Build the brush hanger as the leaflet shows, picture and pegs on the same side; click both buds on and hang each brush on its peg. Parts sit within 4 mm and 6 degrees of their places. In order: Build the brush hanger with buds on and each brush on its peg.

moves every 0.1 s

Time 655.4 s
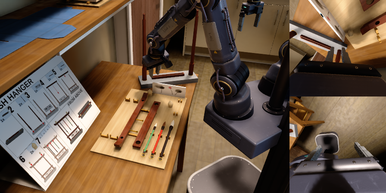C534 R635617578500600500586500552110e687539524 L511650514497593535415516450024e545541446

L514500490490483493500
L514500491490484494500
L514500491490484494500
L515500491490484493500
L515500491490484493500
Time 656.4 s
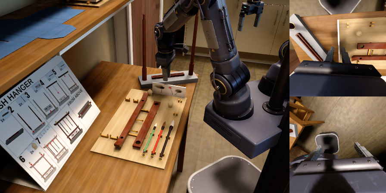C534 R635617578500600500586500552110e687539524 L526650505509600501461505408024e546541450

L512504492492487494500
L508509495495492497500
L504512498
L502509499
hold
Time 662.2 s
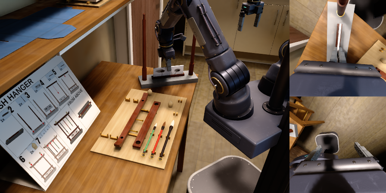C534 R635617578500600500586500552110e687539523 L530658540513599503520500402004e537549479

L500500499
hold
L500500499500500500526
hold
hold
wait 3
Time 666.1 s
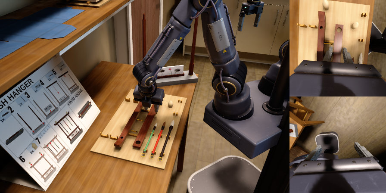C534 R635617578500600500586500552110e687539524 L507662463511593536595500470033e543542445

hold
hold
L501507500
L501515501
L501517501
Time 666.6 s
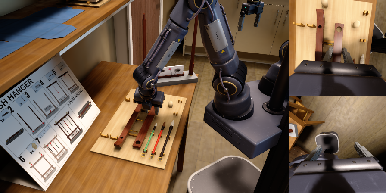C534 R635617578500600500586500552110e687539524 L507666463512593536595500470033e540544446

L500514500
L501510499
L500506499
hold
hold
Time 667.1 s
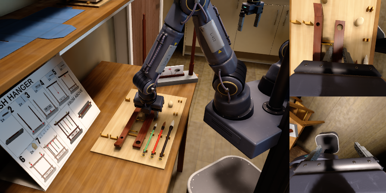C534 R635617578500600500586500552110e687539524 L507670463511593536595500470033e535546448

hold
L501499500500500500467
L501500500
hold
hold
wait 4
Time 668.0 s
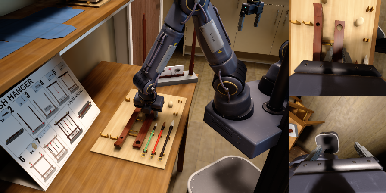C534 R635617578500600500586500552110e687539524 L507670463512593536595500470029e535546448

L501487499
L501475500
L503468504500502501500
L505466509500504500500
L510463520500507500500
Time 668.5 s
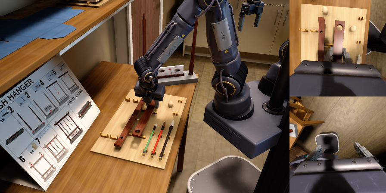C534 R635617578500600500586500552110e687539524 L508657466512593535594500467029e546541443

L514459530500510500500
L517456535500513501500
L517457535501513501500
L518456536501513500500
L518456536501513500500
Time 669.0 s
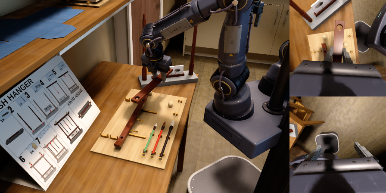C534 R635617578500600500586500552110e687539524 L517635484519593532585502447029e562539431

L517457535501513500500
L517456535502513500500
L517456535502513500500
L517456534502513500500
L517456534501513500500
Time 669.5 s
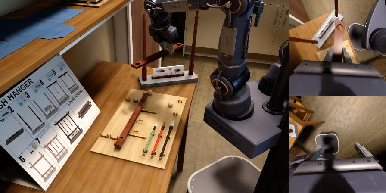C534 R635617578500600500586500552110e687539524 L525612502525592529570503429029e562540428

L517456533501513500500
L517454533502514500500
L517454533502514500500
L517456533502514500500
L517457535501514500500
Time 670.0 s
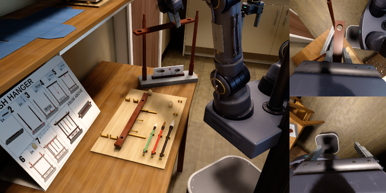C534 R635617578500600500586500552110e687539524 L534589519531592524550505414029e555539436

L518463538500515500500
L518470541498517500500
L518482545496518500500
L516494544496517500500
L511506529497511500500
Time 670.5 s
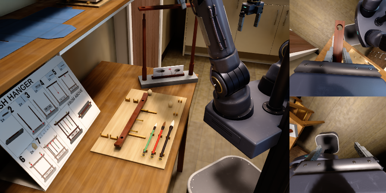C534 R635617578500600500586500552110e687539524 L542579541536593509522500403029e545541461

L505511512499505500500
L501508501
L500503498
hold
hold
hold
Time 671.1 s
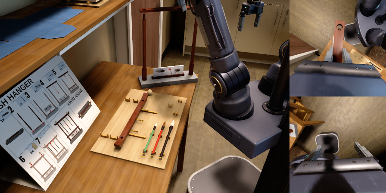C534 R635617578500600500586500552110e687539524 L543582543536593508521500402029e544542464

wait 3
L500500498
hold
L500499499
hold
L500500499
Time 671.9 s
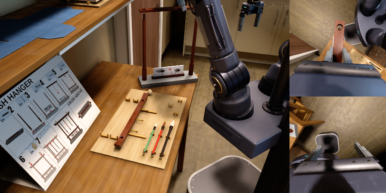C534 R635617578500600500586500552110e687539524 L543582542536593508521500402029e544542464

L500501498
L500502498
L501504499
L501507499
L501511499
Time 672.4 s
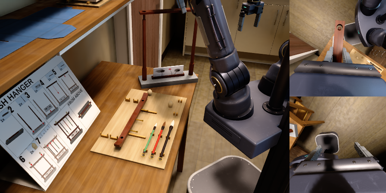C534 R635617578500600500586500552110e687539524 L543585542536593508521500402029e544542464

L500513499
L500514499
L500512498
L500510498
L501507499500500500500
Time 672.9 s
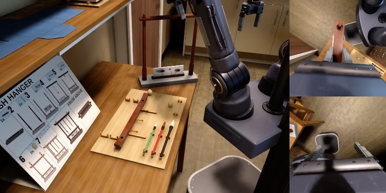C534 R635617578500600500586500552110e687539524 L543591542536593508521500402029e544542463

hold
hold
hold
L500518499
L500536499
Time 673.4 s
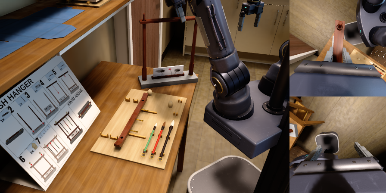C534 R635617578500600500586500552110e687539524 L543597542536593507520500402029e544542463

L500546499
L500545499
L500544499
L500543499
L500544499
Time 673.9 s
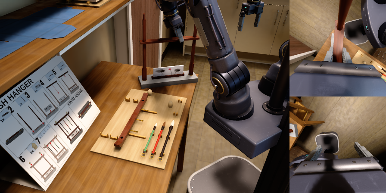C534 R635617578500600500586500552110e687539524 L543620542537593507521500402029e541543465

L500544499
L500545499e488509512
L500544499
L500543499
L500539499
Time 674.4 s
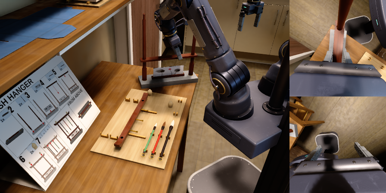C534 R635617578500600500586500552110e687539523 L543644542537593507521500402029e536548472

L500531499
L501519499500500500510
L501510499
L500504499
hold
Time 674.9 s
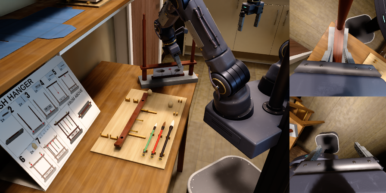C534 R635617578500600500586500552110e687539523 L543652542537593507521500402039e533551476

L500500499
hold
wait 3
L501482498
L501468496
L503471490
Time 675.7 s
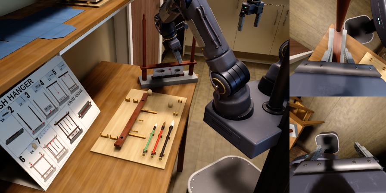C534 R635617578500600500586500552110e687539523 L543644541537593508521500402039e535548473

L504485483
L507494468
L509496455
L509497448500499500500
L504499447500496500497
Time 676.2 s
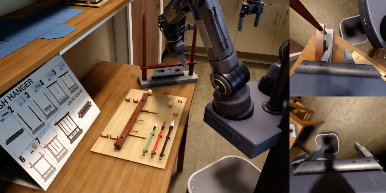C534 R635617578500600500586500552110e687539524 L546641522536593508522500402039e542543457

L491503453500491500500
L478507460500486500500
L470509466499484500500
L468509469499483500500
L466509470500482500500
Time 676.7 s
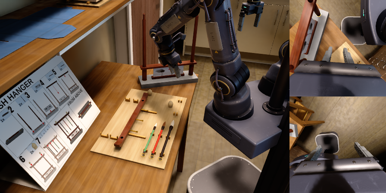C534 R635617578500600500586500552110e687539524 L533645503533593518547500412036e548540444

L467510471500482500500
L467510471500482500500
L467509472499482501500
L466509471499482501500
L466509471500482500500
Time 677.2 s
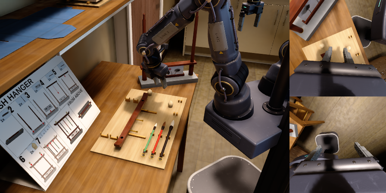C534 R635617578500600500586500552110e687539524 L516650488526593527573500431036e548540443

L467510470500482500500
L466510470500481501500
L467509471500482501500
L467509471500482500500
L468511472500483500500
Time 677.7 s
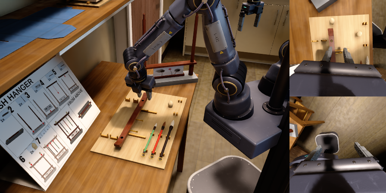C534 R635617578500600500586500552110e687539524 L498655473516592534591500458036e542543445

L471513475499485501500
L482515483499490501500
L493514493
L500509499500499500500
L501503500
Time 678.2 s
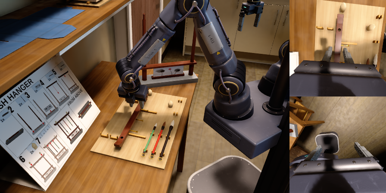C534 R635617578500600500586500552110e687539524 L492662468512593535595499470036e534547447

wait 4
L502499500
hold
L501499500
hold
hold
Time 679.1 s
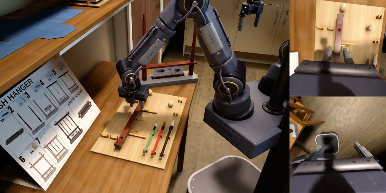C534 R635617578500600500586500552110e687539524 L492662468512593535595500470036e534547447

L501507499
L501514499
L501517499
L501515500
L501510500
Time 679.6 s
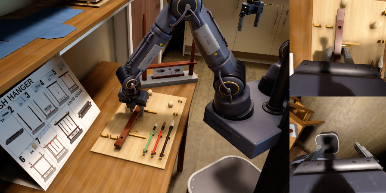C534 R635617578500600500586500552110e687539524 L492669468512593535595499470036e530549448

L501506499
L501502499
hold
hold
L501499500500500501464
hold
